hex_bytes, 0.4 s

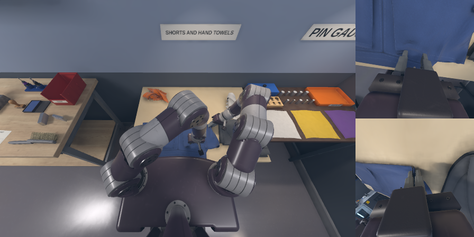R 247 798 431, -47 88 0, 88 47 1, 7. L 107 749 282, 1 99 14, 100 -1 1, 37. Base. Head 0 58. Camera 1622, 0 85 53, 100 0 0

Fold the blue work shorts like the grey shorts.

8237C781D800800800F3681B7BD8028008008009B77F07D9800800800
